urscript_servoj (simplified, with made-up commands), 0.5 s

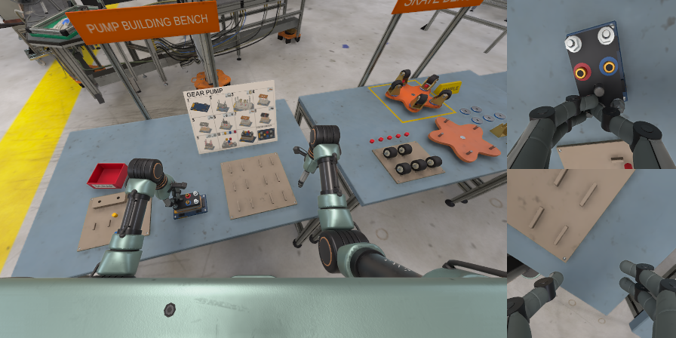R joints 21 -4 87 -3 -108 36, 523 -213 121, 0 0 -100, 81 -59 0, 69, tips 0 -44 146, 12 43 147, -12 43 146. L joints 2 15 102 16 -98 1, 452 314 82, 10 0 -99, -99 4 -10, 0, tips 0 8 143, 12 0 142, -12 -13 146. Torso joints 886. Base. Head 0 56. Camera 124 0 777, 55 0 -83, 0 -100 0
right: servoj([0.3591, -0.0637, 1.5248, -0.0576, -1.8785, 0.6302])
right: rq_move(115)
right: set_thumb([0.000, -0.044, 0.146])
right: set_index([0.012, 0.043, 0.147])
right: set_middle([-0.012, 0.043, 0.146])
left: servoj([0.0404, 0.2686, 1.7762, 0.2707, -1.7057, 0.0113])
left: rq_move(255)
left: set_thumb([0.000, 0.008, 0.143])
left: set_index([0.012, 0.000, 0.142])
left: set_middle([-0.012, -0.013, 0.146])
set_torso([0.886])
set_base([0.000, 0.000, 0.0000])
set_head([-0.0012, 0.9808])

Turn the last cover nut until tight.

right: servoj([0.3599, -0.0636, 1.5232, -0.0575, -1.8780, 0.6302])
left: servoj([0.0407, 0.2872, 1.7719, 0.3109, -1.7033, -0.2007])
left: set_thumb([0.000, -0.009, 0.134])
left: set_index([0.012, 0.005, 0.139])
left: set_middle([-0.012, 0.008, 0.136])
set_base([0.000, 0.000, -0.0004])
set_head([0.0016, 0.9808])
